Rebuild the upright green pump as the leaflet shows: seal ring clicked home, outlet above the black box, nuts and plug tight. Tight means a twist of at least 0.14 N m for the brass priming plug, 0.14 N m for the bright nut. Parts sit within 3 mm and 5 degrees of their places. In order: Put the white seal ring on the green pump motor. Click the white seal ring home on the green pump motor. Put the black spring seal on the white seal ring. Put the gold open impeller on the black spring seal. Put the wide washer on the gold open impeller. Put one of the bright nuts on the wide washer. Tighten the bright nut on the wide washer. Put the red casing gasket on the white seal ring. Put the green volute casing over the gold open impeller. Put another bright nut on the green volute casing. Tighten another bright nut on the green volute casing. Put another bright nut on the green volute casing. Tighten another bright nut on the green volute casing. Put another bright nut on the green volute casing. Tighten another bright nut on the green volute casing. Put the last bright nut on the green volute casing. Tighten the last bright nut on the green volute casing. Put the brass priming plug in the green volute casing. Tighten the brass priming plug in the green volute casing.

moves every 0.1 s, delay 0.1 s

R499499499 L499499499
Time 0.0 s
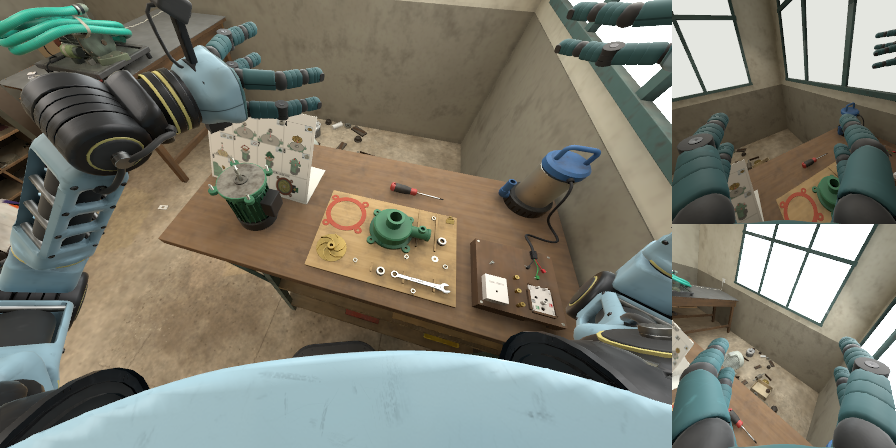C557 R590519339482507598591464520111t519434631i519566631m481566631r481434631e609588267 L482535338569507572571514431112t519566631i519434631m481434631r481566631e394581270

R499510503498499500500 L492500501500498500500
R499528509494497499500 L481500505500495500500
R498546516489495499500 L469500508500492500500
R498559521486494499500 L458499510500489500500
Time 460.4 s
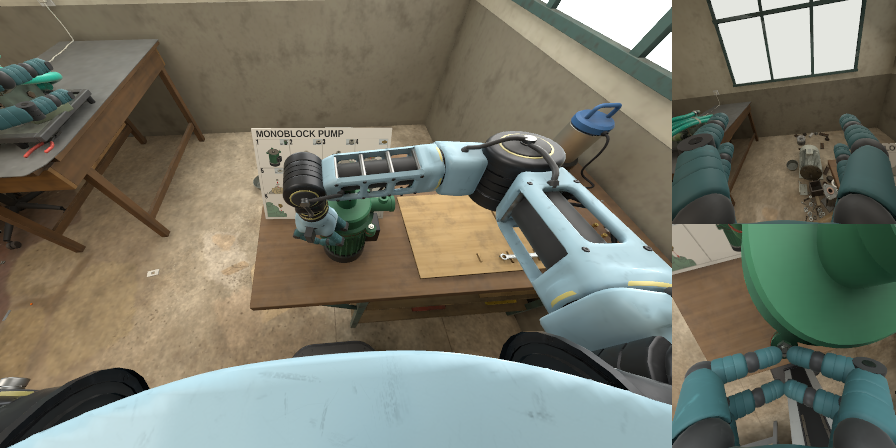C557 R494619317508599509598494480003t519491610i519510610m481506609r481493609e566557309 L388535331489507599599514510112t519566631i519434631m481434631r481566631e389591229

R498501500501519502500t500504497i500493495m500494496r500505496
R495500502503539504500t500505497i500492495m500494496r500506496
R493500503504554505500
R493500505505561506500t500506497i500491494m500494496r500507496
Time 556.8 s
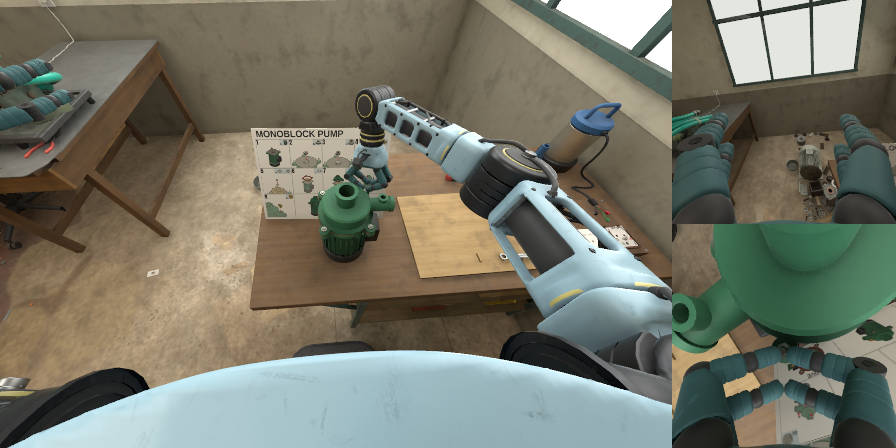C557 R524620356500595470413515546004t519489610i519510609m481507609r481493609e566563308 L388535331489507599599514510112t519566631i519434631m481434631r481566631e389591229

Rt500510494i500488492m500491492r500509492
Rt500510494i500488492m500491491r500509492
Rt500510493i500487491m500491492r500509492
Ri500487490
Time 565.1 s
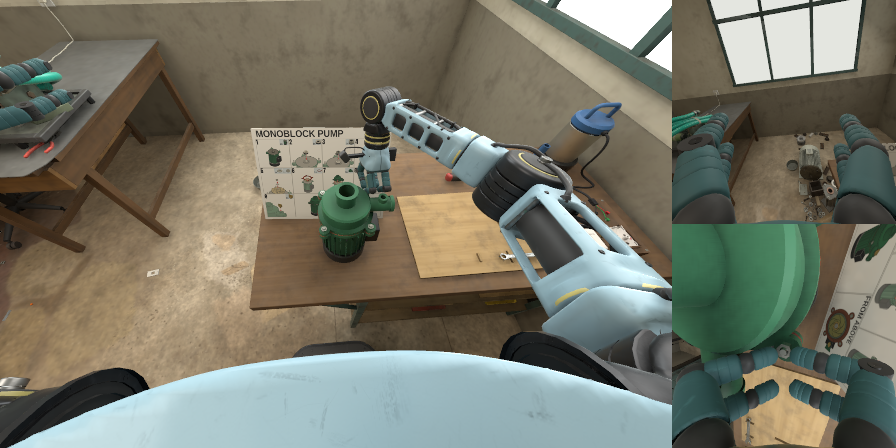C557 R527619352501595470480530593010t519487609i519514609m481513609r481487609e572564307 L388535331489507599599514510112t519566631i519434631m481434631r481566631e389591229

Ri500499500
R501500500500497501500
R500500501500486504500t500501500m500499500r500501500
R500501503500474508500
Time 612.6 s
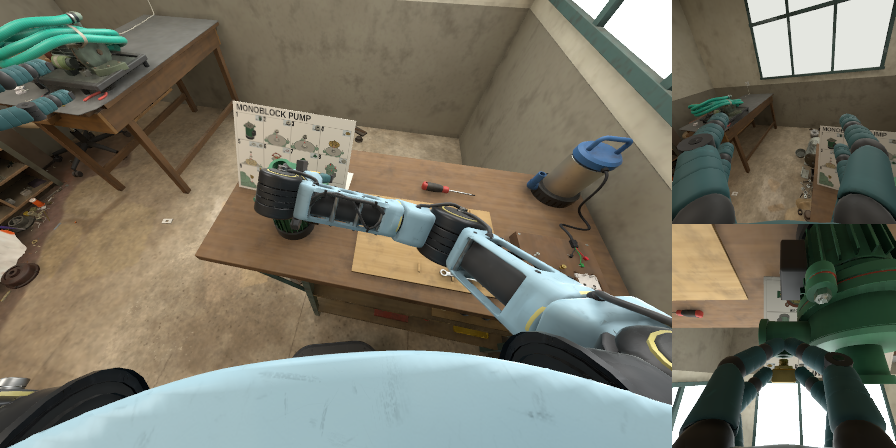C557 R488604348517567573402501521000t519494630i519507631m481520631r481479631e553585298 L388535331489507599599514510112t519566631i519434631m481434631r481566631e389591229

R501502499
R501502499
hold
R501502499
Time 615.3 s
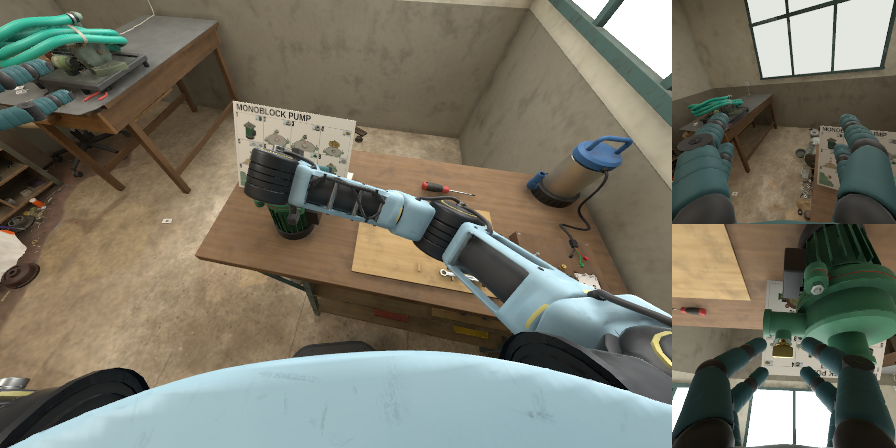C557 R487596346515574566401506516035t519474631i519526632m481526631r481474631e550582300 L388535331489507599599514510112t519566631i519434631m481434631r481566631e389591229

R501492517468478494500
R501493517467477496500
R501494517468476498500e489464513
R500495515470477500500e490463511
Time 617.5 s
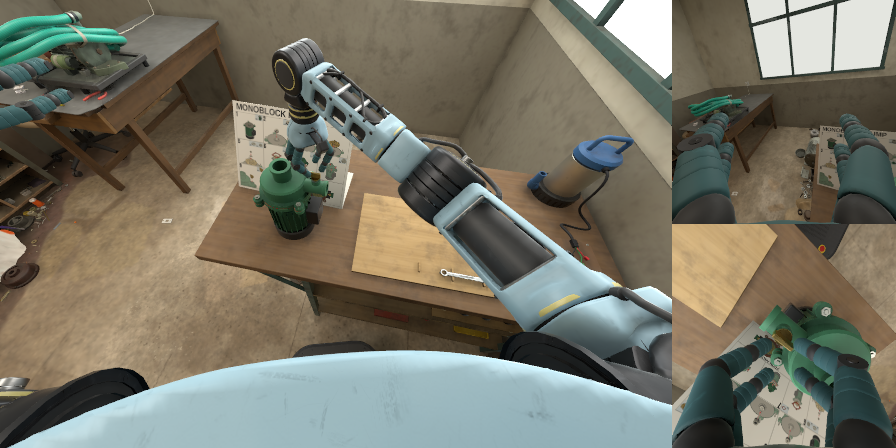C557 R487599357500600500411500454018t519482630i519516630m481517630r481483629e541562306 L388535331489507599599514510112t519566631i519434631m481434631r481566631e389591229

Rt500502501i500498501m500498501r500501501
Rt500504501i500497501m500497501r500503501
Rt500504500i500496500m500496500
R502500499500503500500t500505500i500501500m500496500r500504500
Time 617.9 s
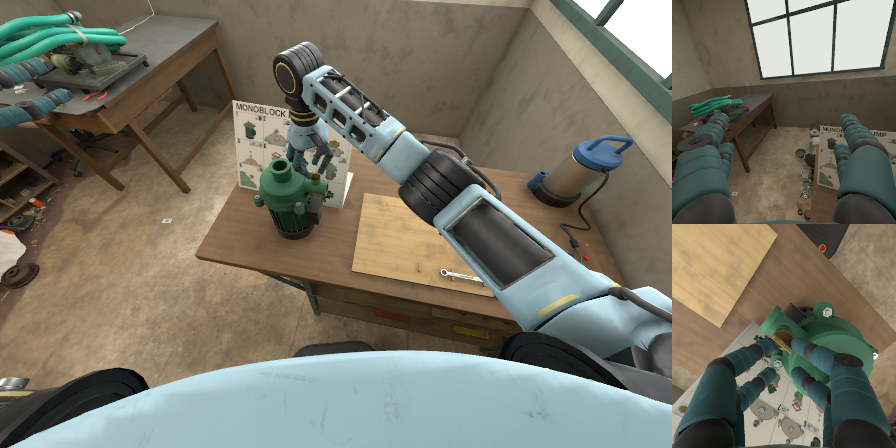C557 R487599357500600500411500454014t519485631i519515631m481514631r481485631e541562306 L388535331489507599599514510112t519566631i519434631m481434631r481566631e389591229

R505500500500520500500t500500499m500495500r500504500
R508500501500540500500r500505500
R510500500500555500500t500499500m500496500r500504500
R511500499500563500500m500495500r500504500
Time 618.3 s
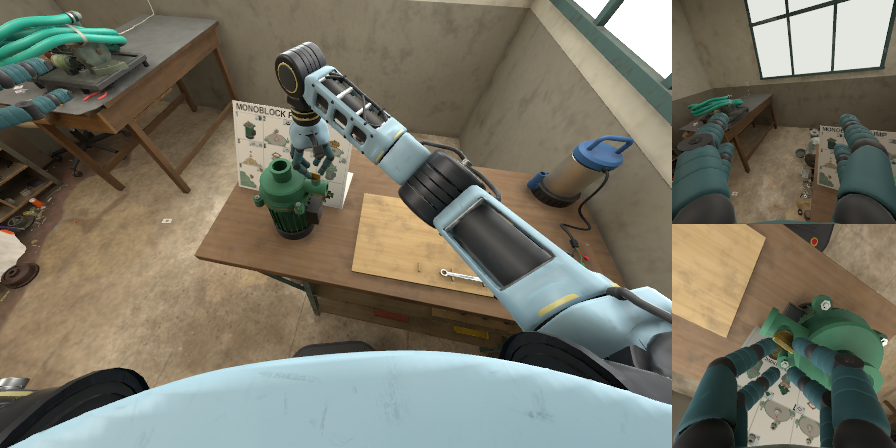C557 R488600357500600500403500477015t518485631i519517631m481510631r481489631e541563305 L388535331489507599599514510112t519566631i519434631m481434631r481566631e389591229

R512500497500566500500m500495500r500504500
R512500496500567500500m500496500r500504500
R511500494500567500500m500497500r500504500e507511498
R510499492500567500500t500506498i500492498m500493497r500507497e511507500
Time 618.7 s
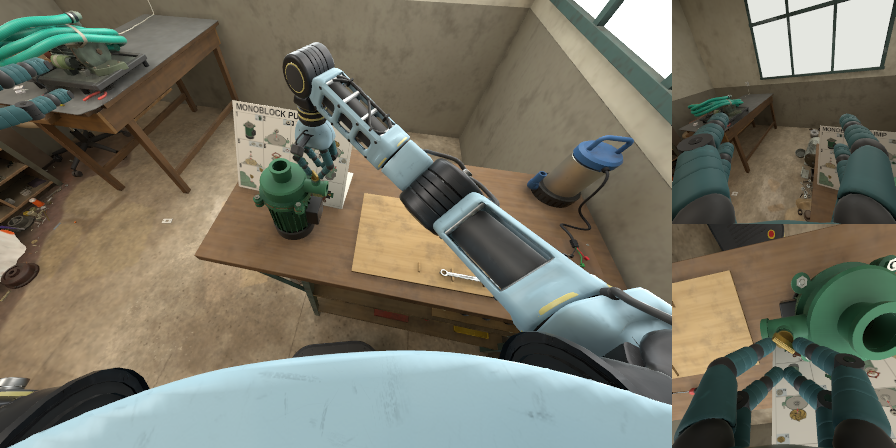C557 R491600357500600500416500554016t518484631i519517631m481506631r481492631e543568305 L388535331489507599599514510112t519566631i519434631m481434631r481566631e389591229

R508500491500567500500t500511495i500483493m500485491r500515492e517499504
R507499490500568500500t500516493i500477490m500478487r500521488e521494506
R505499489500568500500t500513494i500482491r500520488e523487508
R503499488500568500500r500520488e523483508
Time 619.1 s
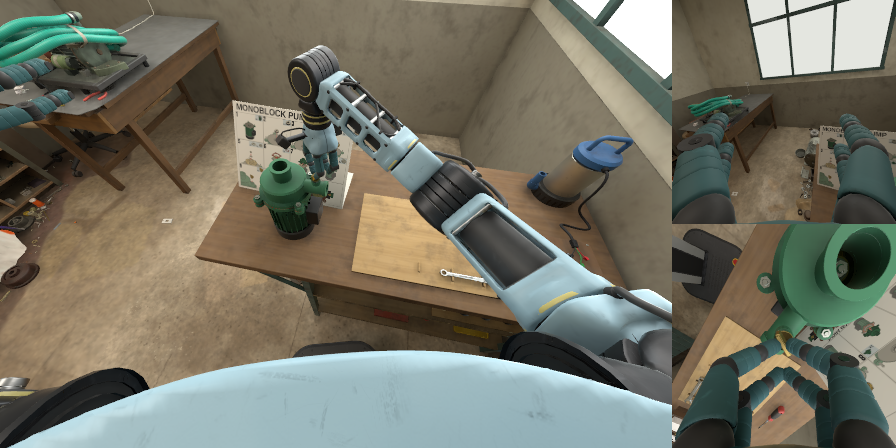C557 R493600354500600500473500596002t518490629i519509629m481504630r481494630e549567306 L388535331489507599599514510112t519566631i519434631m481434631r481566631e389591229

R502499488500568501500i500485493e519482508
R500499488500568501500e513487505
R498499488499568501500e508490503
R496499489499567501500e502494502
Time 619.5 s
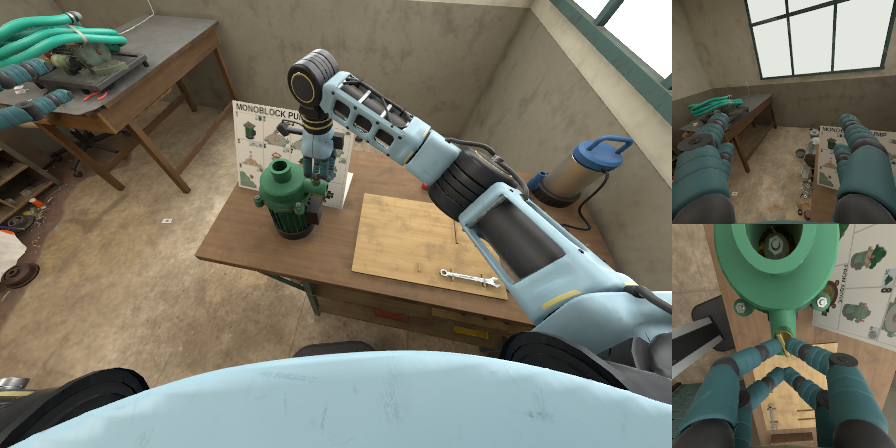C557 R493600351500600501536499593002t518491629i519509629m481505630r481494630e554564308 L388535331489507599599514510112t519566631i519434631m481434631r481566631e389591229

R494499490500567501500e498497501
R493499492500567500500
R492499493500567500500
R491499495500568500500
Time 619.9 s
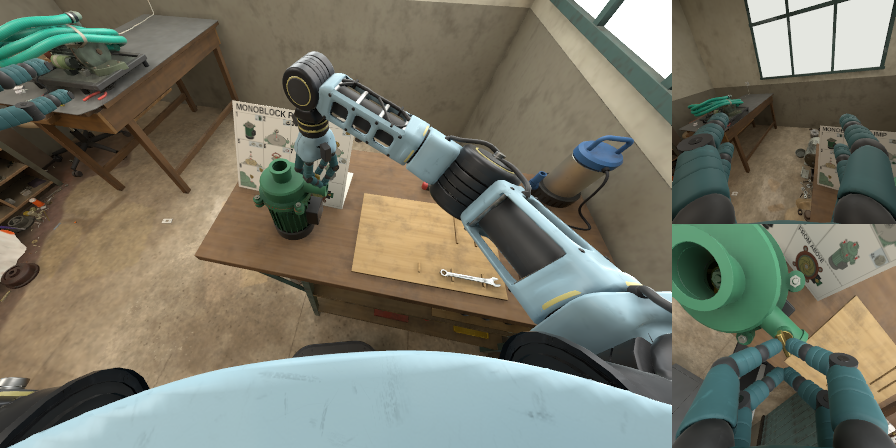C557 R491600348500600500593500537001t518491629i519509629m481505630r481494630e553563308 L388535331489507599599514510112t519566631i519434631m481434631r481566631e389591229

R490499497500568500500
R491499499500564500500e480512493
R493499499500547500500e480514492
R497499499501528500500
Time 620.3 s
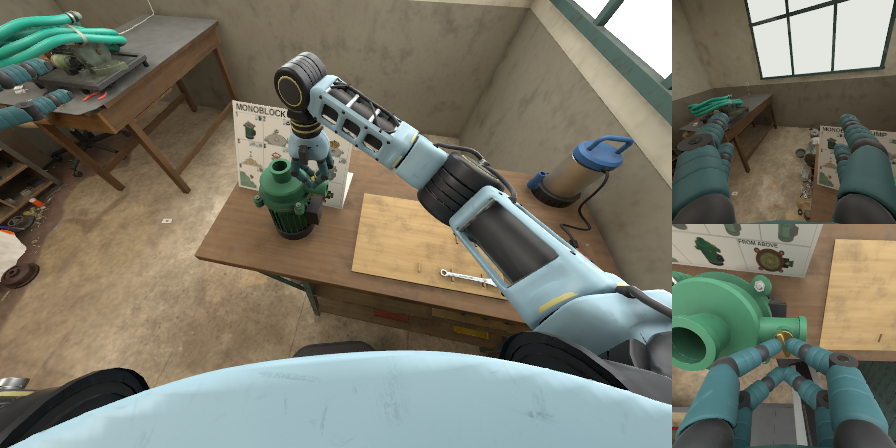C557 R488600348500600499597500475001t518491629i519509629m481505630r481494630e549565307 L388535331489507599599514510112t519566631i519434631m481434631r481566631e389591229

hold
R500499498501504500500t500507497i500488494m500484491r500516492
R501499498t500502499i500496498m500494497r500505497
R501499498500500500500t500499500i500501500m500501500r500499500
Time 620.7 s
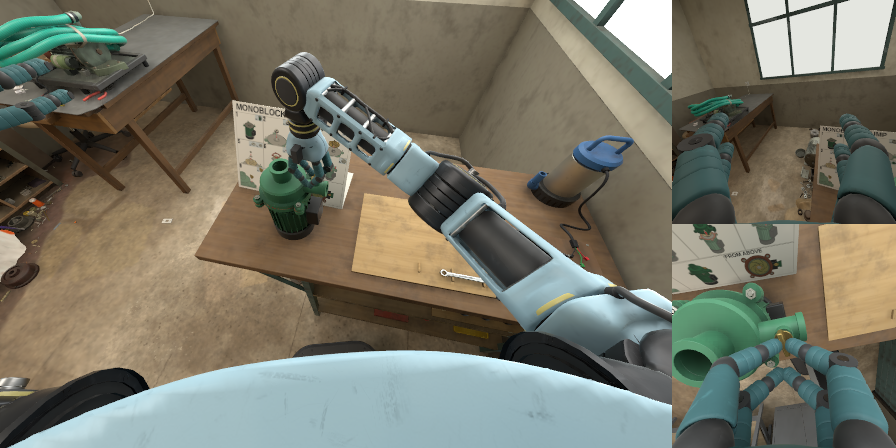C557 R487600348500600500591500460003t518490629i519510629m481505631r481493631e546568305 L388535331489507599599514510112t519566631i519434631m481434631r481566631e389591229

Rt500497500i500503500m500503500r500497500
Rt500495500i500505500m500505500r500496500
Rt500485501i500514501m500517500r500485500
Rt500489501
Rt500493501i500509501r500488500
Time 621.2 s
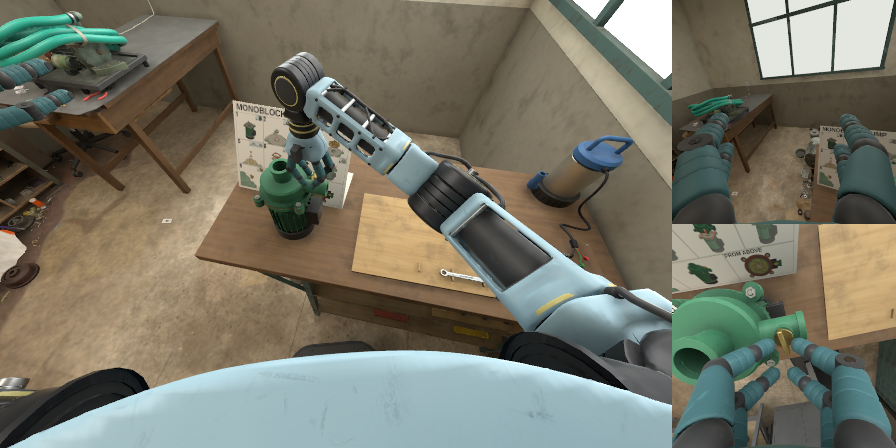C557 R487600348500600500592500460021t518480630i519518630m481515631r481485631e546568305 L388535331489507599599514510112t519566631i519434631m481434631r481566631e389591229

Rt500498501m500506500
hold
hold
R505499498500478501500
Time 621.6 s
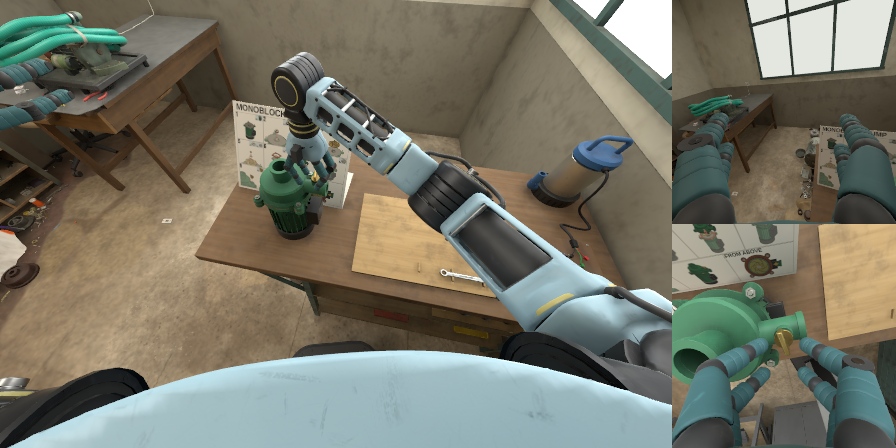C557 R487600348500600500592500460031t518476631i519524630m481524631r481476631e546568305 L388535331489507599599514510112t519566631i519434631m481434631r481566631e389591229

R508499498500457501500
R511499498500440500500e516492505
R512499499500433500500e520482508
R512500501500431500500e520477509
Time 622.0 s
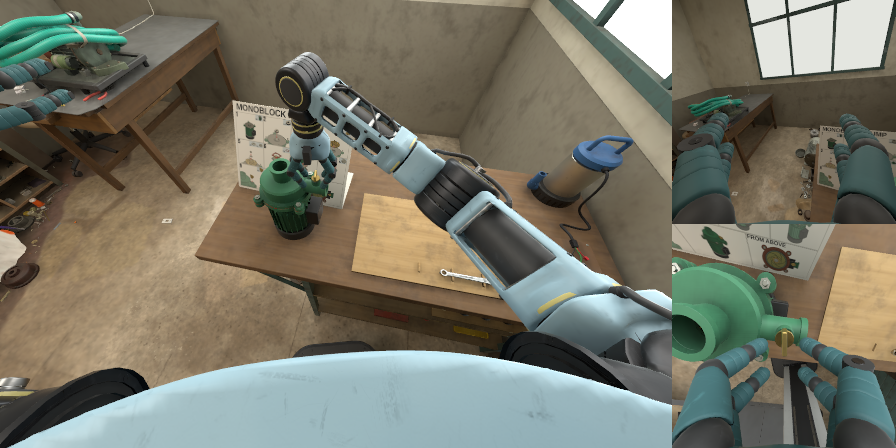C557 R489600348500600500600500503031t518476631i519524631m481524631r481476631e549567306 L388535331489507599599514510112t519566631i519434631m481434631r481566631e389591229

R512500503500430500500
R511499506499430500500
R510499507499430500500
R508499509499430500500
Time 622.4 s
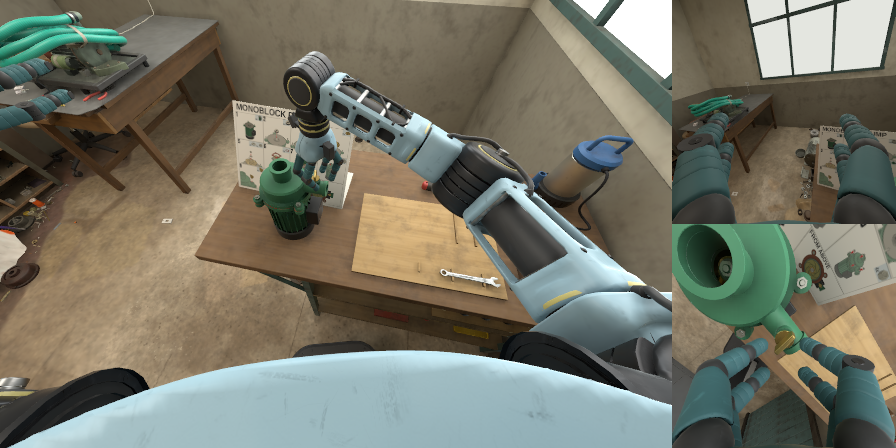C557 R492600349501600500570500571031t518476631i519524631m481524631r481476631e555562308 L388535331489507599599514510112t519566631i519434631m481434631r481566631e389591229

R505499509500430501500
R503499510500430501500
R501500510500430501500
R499500510500429500500e493488500
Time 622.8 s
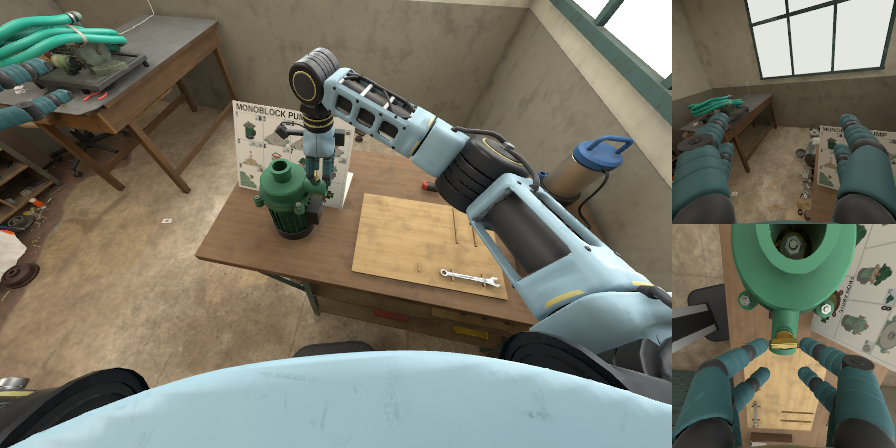C557 R493600353500600500492500600031t518476631i519524631m481524631r481476631e555559309 L388535331489507599599514510112t519566631i519434631m481434631r481566631e389591229

R497499509500429500500
R495499508500429500500
R494499507501430501500
R492499505501430501500
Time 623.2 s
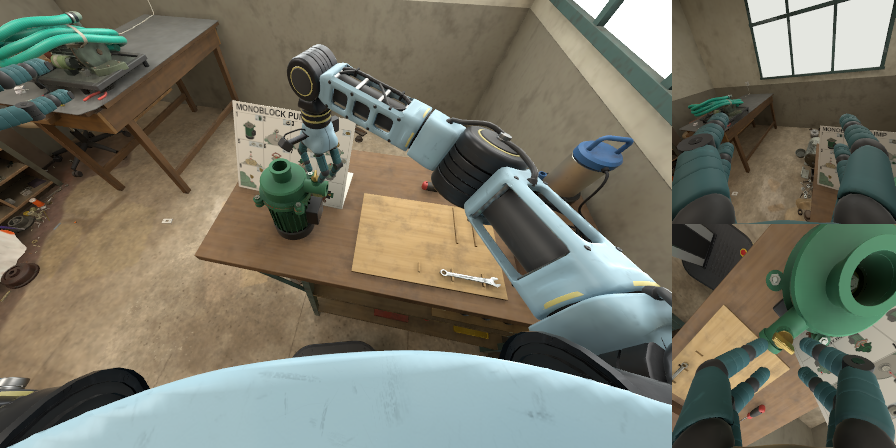C557 R492600356500600499432501573031t518476631i519524631m481524631r481476631e552556309 L388535331489507599599514510112t519566631i519434631m481434631r481566631e389591229

R492499504501430500500
R490499502501429500500
R490499499500429500500
R490499497500429500500e487493498
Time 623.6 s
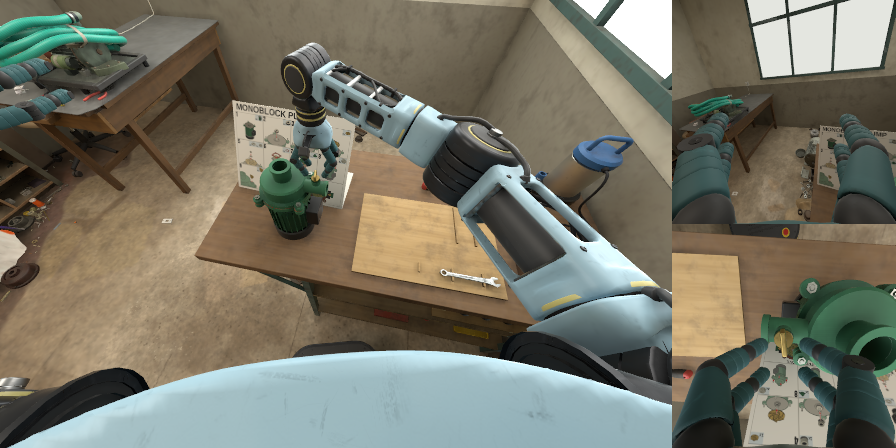C557 R489600357500600500400500505031t518476631i519524631m481524631r481476631e548554309 L388535331489507599599514510112t519566631i519434631m481434631r481566631e389591229

R491499495500430500500e491492498
R492499493500430500500
R493499491500430500500
R494500490500430500500
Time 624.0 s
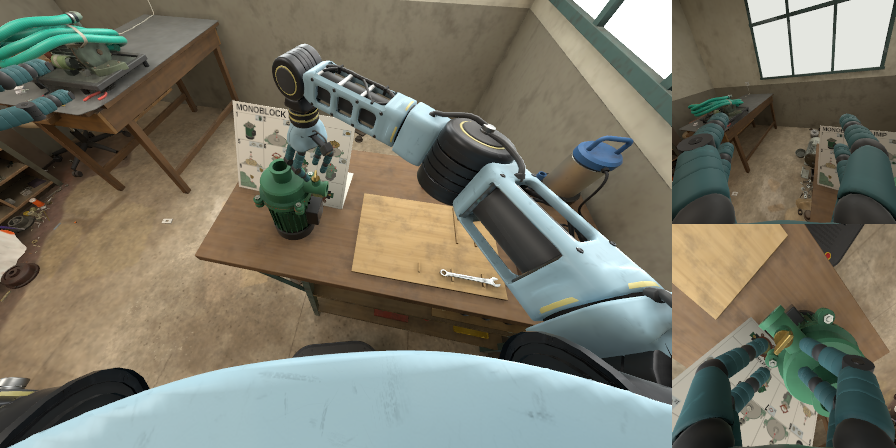C557 R485600356500600500431500427031t518476631i519524631m481524631r481476631e545552308 L388535331489507599599514510112t519566631i519434631m481434631r481566631e389591229

R496500489500430501500
R499500488500430501500
R501499487500429501500
R503499487500429500500e509497502
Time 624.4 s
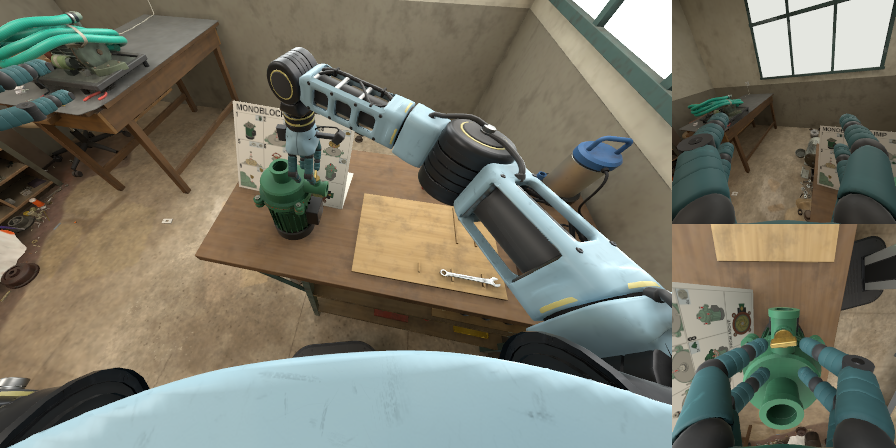C557 R484600353500600500491500400031t518476631i519524631m481524631r481476631e546552308 L388535331489507599599514510112t519566631i519434631m481434631r481566631e389591229

R504499488500433500500t500504500i500496500m500495500r500504500
R504499491500451500500
Rt500504500m500495500r500504500
Rt500504500i500496500m500495500r500504500
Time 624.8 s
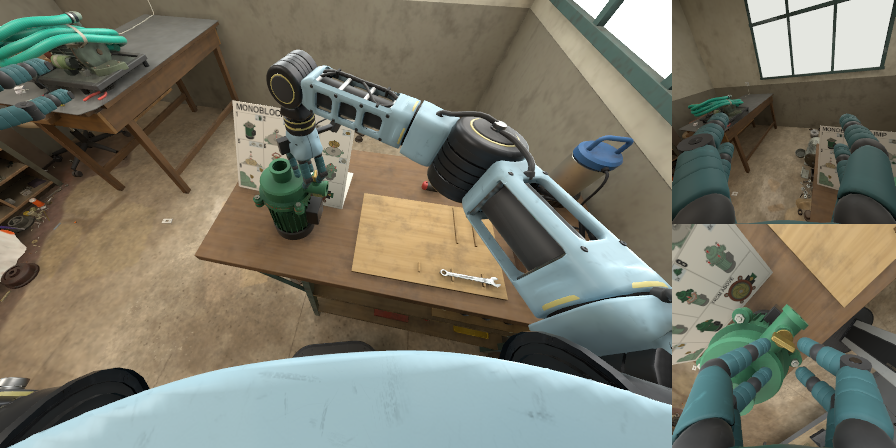C557 R485600350500600500556500417024t518480631i519521630m481520631r481479631e550552309 L388535331489507599599514510112t519566631i519434631m481434631r481566631e389591229

Rt500504500m500495500r500504500
Rt500504500i500496500m500495500r500504500
R501499500500503500500t500504500i500496500m500495500r500504500
R500500502500521500500t500504500m500495500r500504500
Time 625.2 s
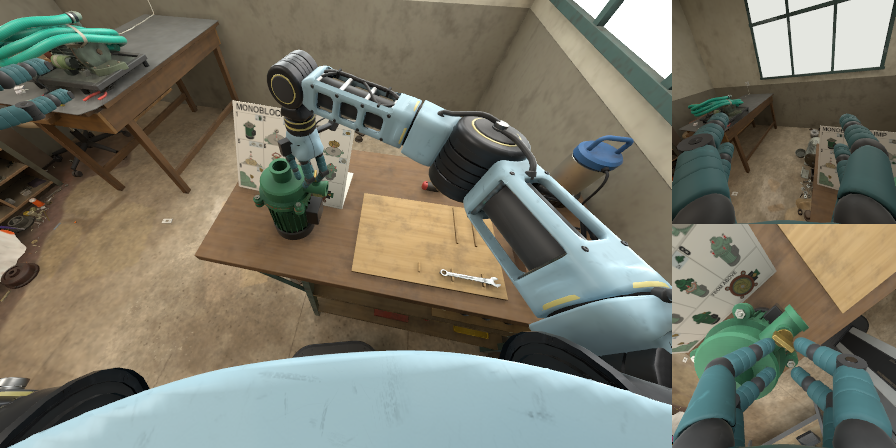C557 R485600350500600500559500419017t518484631i519518631m481515631r481483631e550552309 L388535331489507599599514510112t519566631i519434631m481434631r481566631e389591229

R499500505500542500500t500504500i500501500m500495500r500504500
R498500508500558500500t500499500m500495500r500504500
R499500509500566500500m500495500r500504500
R501500510501569500500m500495500r500504500
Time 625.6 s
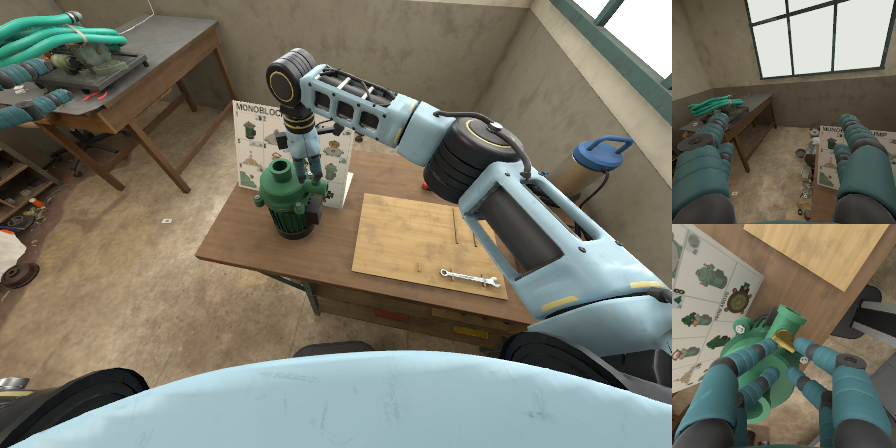C557 R484600352500600499520499402016t518485631i519518631m481509631r481488631e548552309 L388535331489507599599514510112t519566631i519434631m481434631r481566631e389591229

R504500510501570500500m500496500r500504500e493500498
R506500509501570500500r500504500e496498499
R508500508500570500500r500504500
R509500507500570500500t501503499i500496499m500495498r500504498
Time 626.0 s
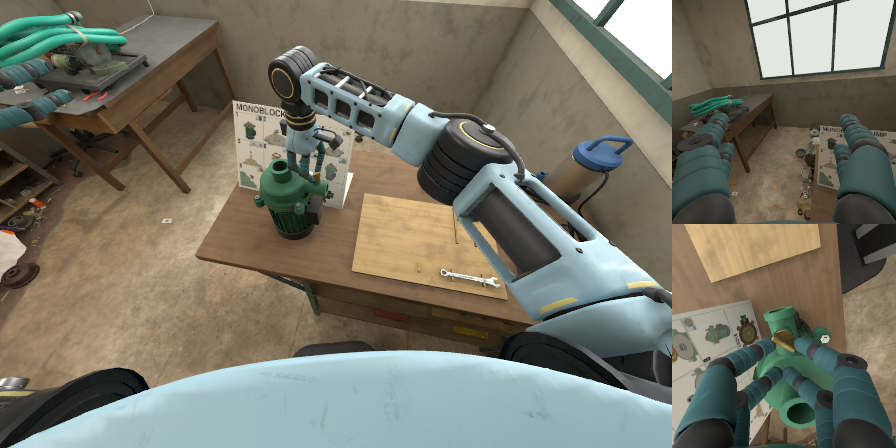C557 R485600355500600500447500415018t518484631i519519631m481506631r481491631e546552308 L388535331489507599599514510112t519566631i519434631m481434631r481566631e389591229

R511500505500571500500t501508497i500487496m500487493r500511494
R512499503500571500500t501514494i500480491m500479488r500519489
R512499501500571500500t500514494i500480491m500479487r500520488
R512499499500570500500i500485493m500479487r500520489e510504501
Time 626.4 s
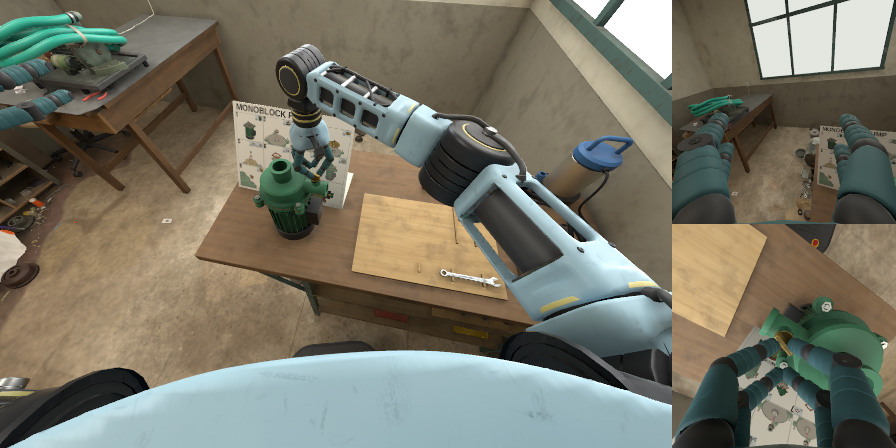C557 R488600357500600500401500486003t519491629i519510628m481504630r481493630e547554308 L388535331489507599599514510112t519566631i519434631m481434631r481566631e389591229

R512499497500570500500i500487494e511502502
R512499495500570500500i500488495m500479488r500520489
R511499493500571500500
R510499491500571500500
